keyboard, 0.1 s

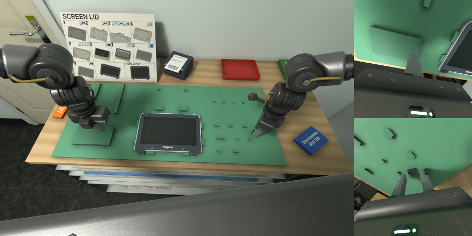R 323 587 315, 0 100 0, 57 0 82, 36. L -283 545 298, 0 100 0, 100 0 -4, 0. Base. Head -7 58. Camera 630, 0 85 53, 100 0 0

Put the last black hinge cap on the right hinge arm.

R> f5 s1
